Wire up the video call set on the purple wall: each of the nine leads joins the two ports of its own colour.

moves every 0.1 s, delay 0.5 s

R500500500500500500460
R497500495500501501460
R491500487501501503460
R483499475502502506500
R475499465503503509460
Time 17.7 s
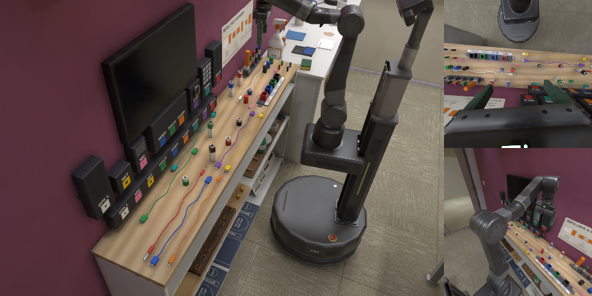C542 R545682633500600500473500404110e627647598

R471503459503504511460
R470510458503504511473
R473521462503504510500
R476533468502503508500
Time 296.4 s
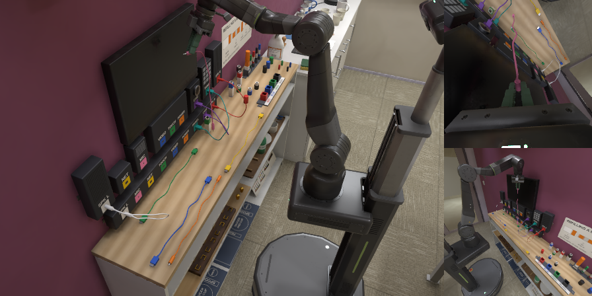C542 R472655547462591481544500410011e566615501

hold
hold
hold
hold
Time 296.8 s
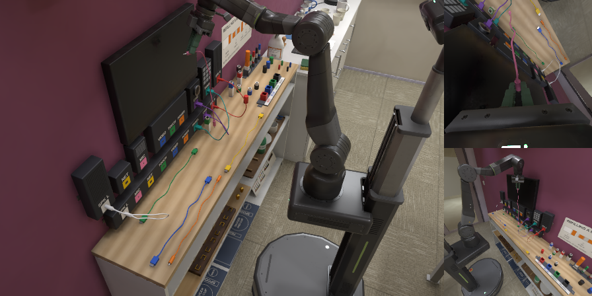C542 R472655547462591481544500410011e566616501

hold
hold
hold
hold
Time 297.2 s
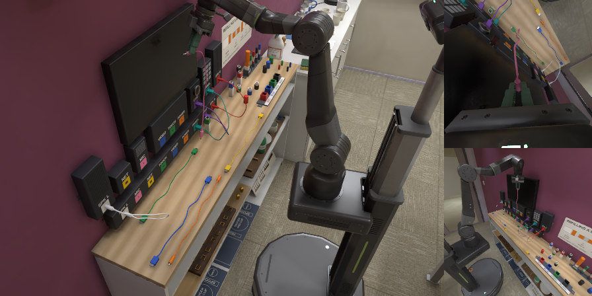C542 R472655547462591481544500410011e566616501

hold
hold
hold
hold
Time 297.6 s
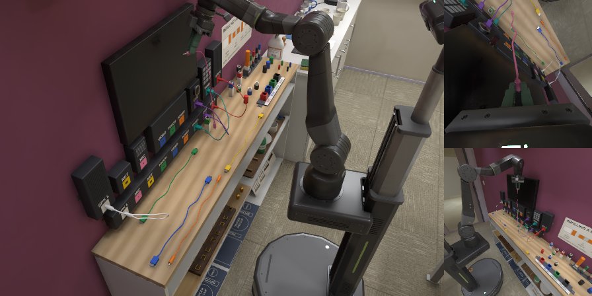C542 R472655547462591481544500410011e566615501

hold
hold
hold
hold
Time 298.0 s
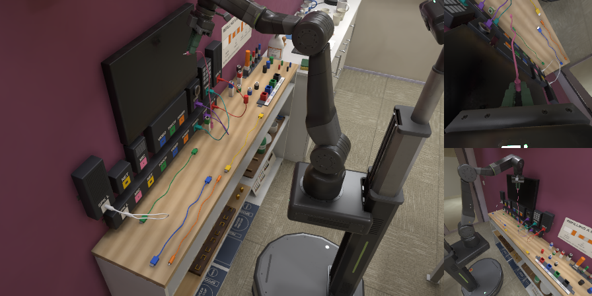C542 R472655547462591481544500410011e566616501

hold
hold
hold
hold
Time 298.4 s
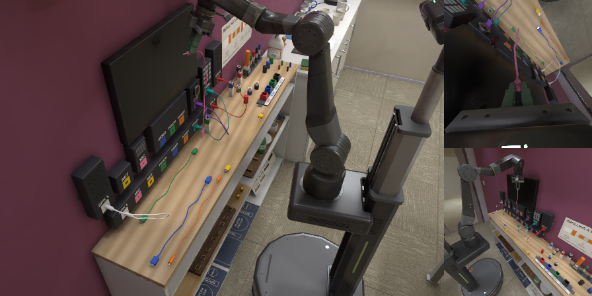C542 R472655547462591481544500410011e566615501

hold
hold
hold
hold
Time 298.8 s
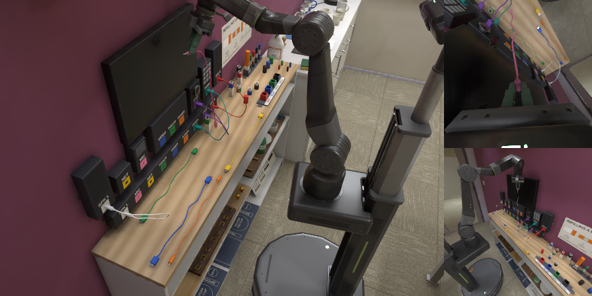C542 R472655547462591481544500410011e566615501

hold
hold
hold
hold
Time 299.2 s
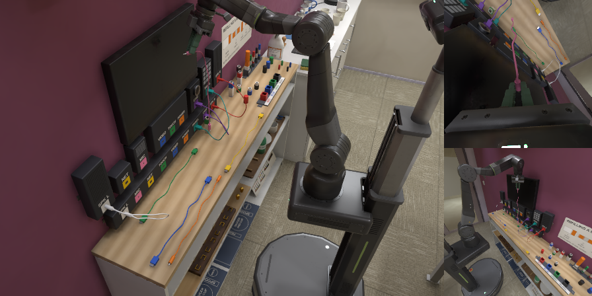C542 R472655547462591481544500410011e566616501

R502502499
R502505499
R501510499
R501515499
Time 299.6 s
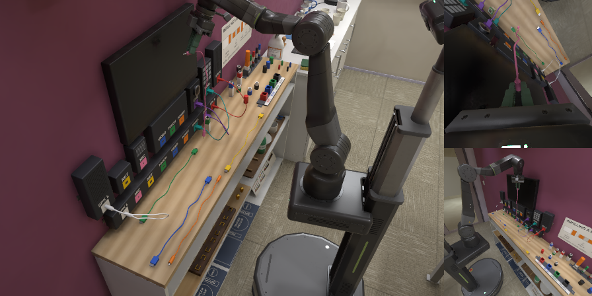C542 R472655547462591481544500410011e566615501

R501519497
R500522494
R499525489
R498527485
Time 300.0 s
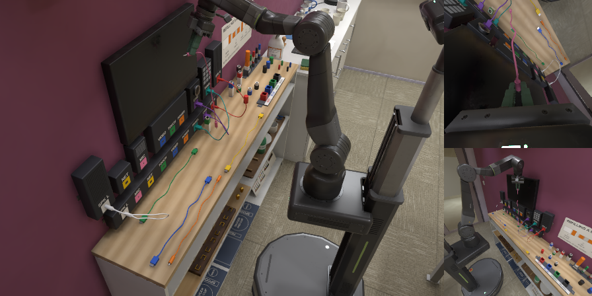C542 R472656547462591481544500410011e567615501

R497528479
R496528473501499500500
R495527468
R493526464
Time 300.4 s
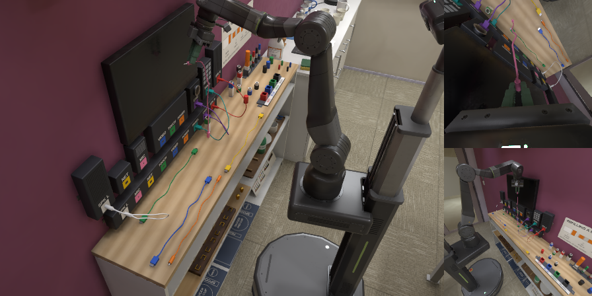C542 R471665546462591481544500410011e567615500

R491524459500499501500
R489522456
R488521454500499500500
R486521454
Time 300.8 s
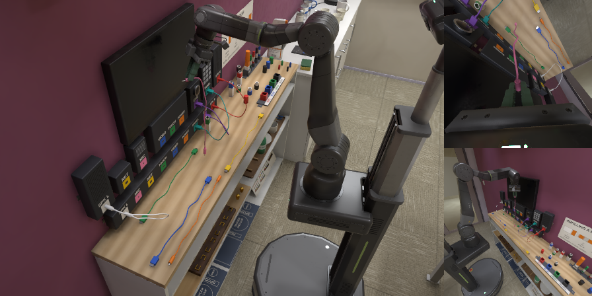C542 R469678536462591481545500411011e569614497

R484523456
R483525457
R483528459
R482530462499502501500
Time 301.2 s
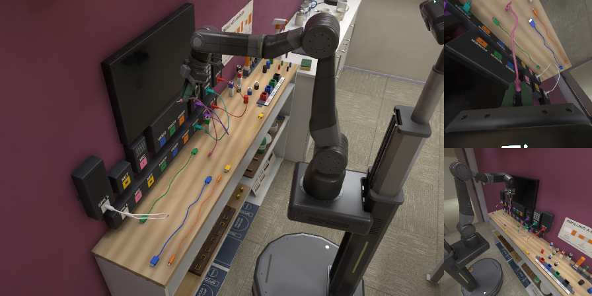C542 R465687521462591481546501411011e570614492

R482533464499504501500
R482535466500506500500
R482536468500508500500
R483538470500509500500
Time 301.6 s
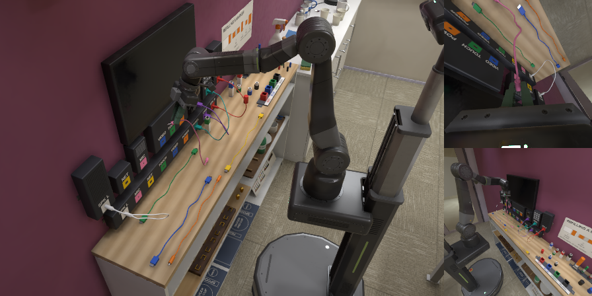C542 R457699500463591481546501411011e565615488

R484538473500511501500
R485538476500513501500
R488537479500515501500
R489536483499516501500
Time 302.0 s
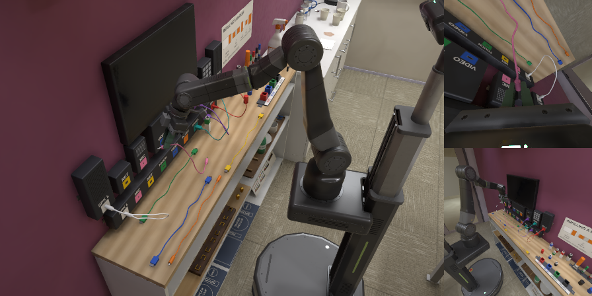C542 R449714484462591484540501408011e555618483

R491533487499517500500
R492531490500518500500
R493529493500518501500
R494527496500518501500
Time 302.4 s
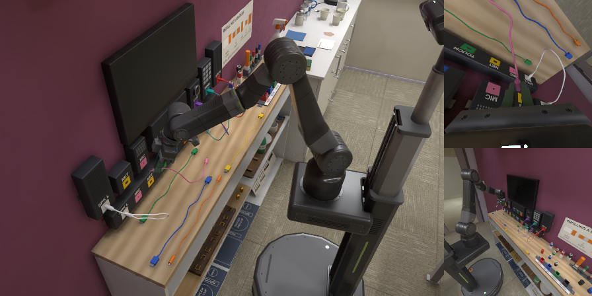C542 R441731473459591491523501403011e543624476

R496524500500517500500
R497522502500516500500
R498519503499514501500
R498517503499512501500
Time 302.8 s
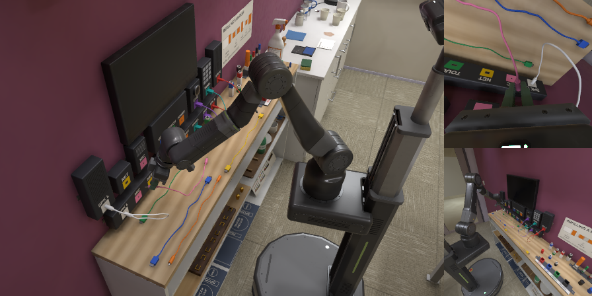C542 R437745467458591502498501400011e533631469

R499515503500510500500
R499513503500508500500
R499510502500506500500
R500508502500504500500
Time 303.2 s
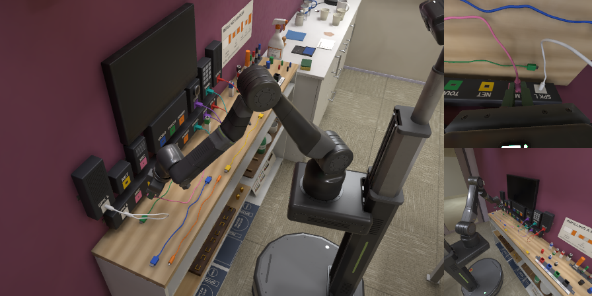C542 R435756467459591512473501404011e526639465

R500506502500502500500
R500503502
R501501501500501501500
hold
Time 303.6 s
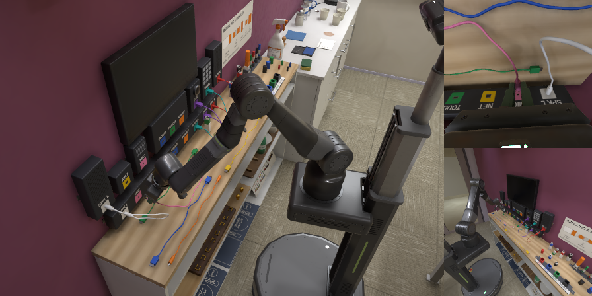C542 R434763468461591517460500408011e521644463

R501499500500500500500
hold
R501499501
hold
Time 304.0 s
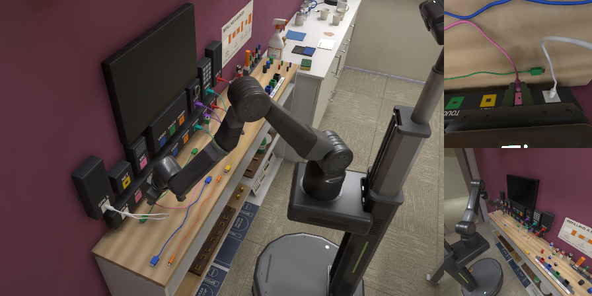C542 R433765468462591518458500409011e519646462

hold
R501499502
hold
hold
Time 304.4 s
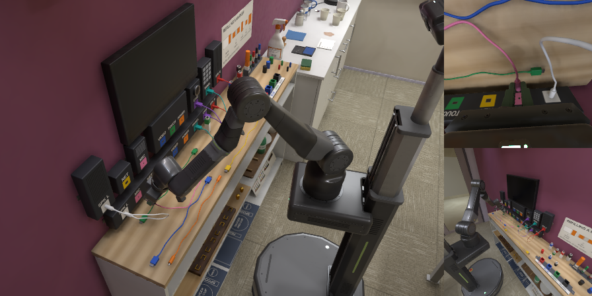C542 R433765468462590519457501410011e519646462

hold
R497498503500500501500
R492497505500500502500
R489498506
R490499505
R493499504
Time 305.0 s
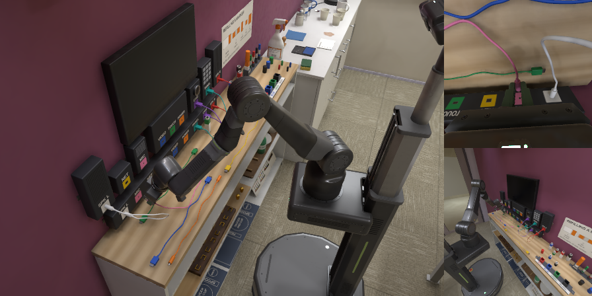C542 R433765469462590519457500410011e519646462

R497499503
R498499503
R496498503
R493499504
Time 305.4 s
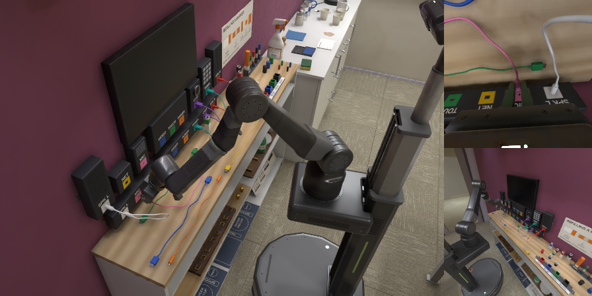C542 R429765470460590519457500410011e518647463

R491499505
R486499508
R482499510
R484499508
